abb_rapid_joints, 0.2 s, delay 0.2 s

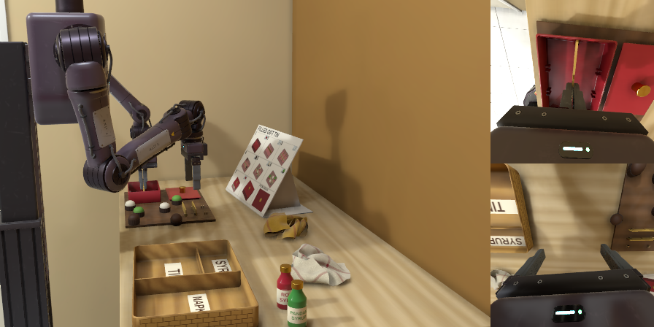R joints 5 -7 -40 103 -5 -112 46, 372 52 184, 0 0 -100, 0 100 0, 110. L joints 24 89 -71 84 -42 4 -8, 278 572 56, 0 -1 -100, 100 -8 0, 2. Torso joints 851. Base. Camera 58 -1581 573, 28 94 -20, 96 -28 -1
T_ROB_R: MoveAbsJ [5.3,-7.1,-40.2,103.4,-5.3,-111.9,45.5], vmax, fine, tool0;
T_ROB_R: g_MoveTo 110.0;
T_ROB_L: MoveAbsJ [23.5,88.9,-71.4,84.5,-42.0,3.6,-7.7], vmax, fine, tool0;
T_ROB_L: g_MoveTo 2.2;
Set_torso [850.9];
Set_base [0.0,0.0,0.0];

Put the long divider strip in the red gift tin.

T_ROB_L: MoveAbsJ [23.4,88.4,-71.4,83.9,-41.8,3.5,-7.8], vmax, fine, tool0;
T_ROB_L: g_MoveTo 3.0;
